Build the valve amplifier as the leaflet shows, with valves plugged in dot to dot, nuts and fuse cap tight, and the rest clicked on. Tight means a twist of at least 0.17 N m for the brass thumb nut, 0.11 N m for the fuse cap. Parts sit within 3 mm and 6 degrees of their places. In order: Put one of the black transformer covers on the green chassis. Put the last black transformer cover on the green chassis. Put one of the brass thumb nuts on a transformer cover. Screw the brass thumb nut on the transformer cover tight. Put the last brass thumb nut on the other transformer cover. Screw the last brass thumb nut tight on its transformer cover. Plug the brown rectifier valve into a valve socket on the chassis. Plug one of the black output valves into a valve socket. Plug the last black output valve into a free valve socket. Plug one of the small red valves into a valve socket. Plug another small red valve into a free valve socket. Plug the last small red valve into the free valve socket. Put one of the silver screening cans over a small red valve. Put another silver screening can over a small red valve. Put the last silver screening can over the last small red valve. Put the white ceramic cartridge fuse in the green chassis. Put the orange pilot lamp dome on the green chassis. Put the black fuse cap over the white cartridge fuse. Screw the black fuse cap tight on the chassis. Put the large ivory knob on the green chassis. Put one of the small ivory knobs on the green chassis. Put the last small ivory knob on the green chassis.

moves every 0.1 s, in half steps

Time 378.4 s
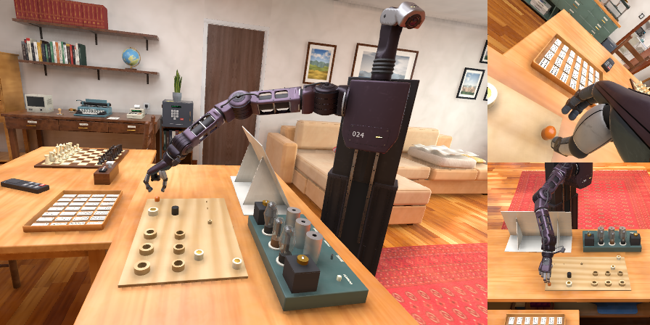C517 R426603477502600500400502497033t513517604i520562605m505562605r492534556l482533550e503521504

hold
hold
hold
R521510499501502501500
R526524498500502503500
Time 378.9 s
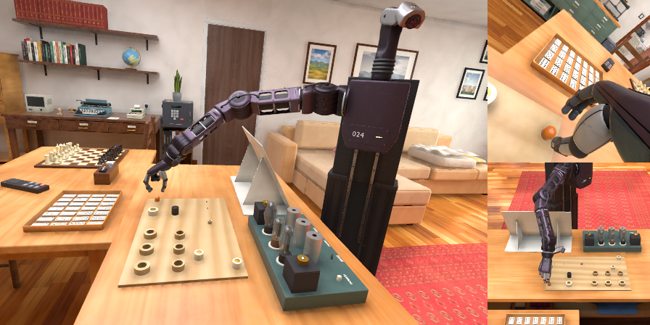C517 R426604477501600500400501497033t513517604i520562605m505562605r492534556l482533550e503521504

R526530498
R521526499t500505500i500495500m500495500
R520518501
R520512501t500505500i500495500m500495500
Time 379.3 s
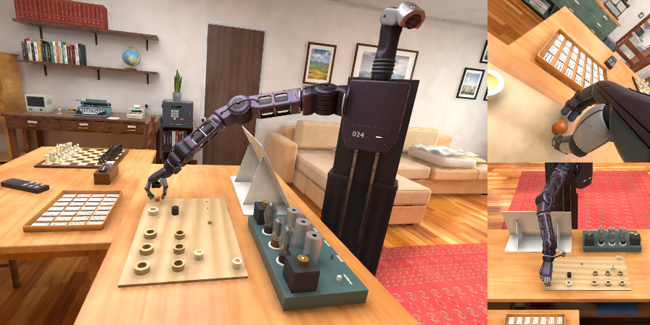C517 R427611477501600500400501498026t513520604i520559605m505558605r492534556l482533550e503525500

Rt500504500i500494500m500495500
Rt500504500i500494500m500495500
Rt500504500i500494500m500495500
Rt500504500i500494500m500495500
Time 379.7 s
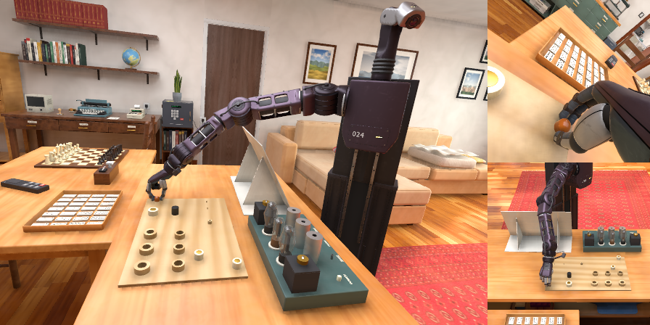C517 R427612477501600500400501498015t513525605i520552606m505552605r492534556l482533550e503526499

Rt500499500i500499500m500495500
Rt500502499i500497499m500499499
R523494501t501508498i499496499m500499499r500500499l500500499
Rt501513496i499494498m500497498r500500497l501500498
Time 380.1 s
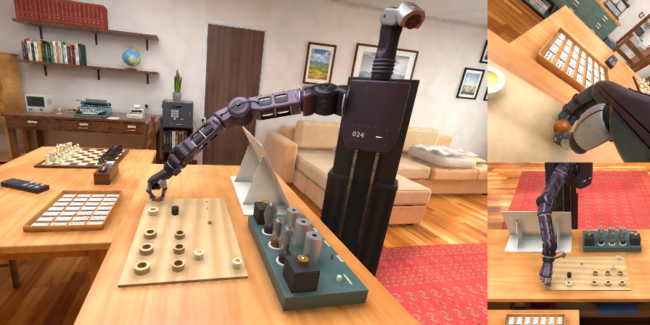C517 R427612477501600500400501498014t513524605i520550606m505550605r492534556l482533550e503526499

Rt501512497
Ri499493498m500495498r500500497l501500498
Rl500500498
R520488501r500500498l500500498
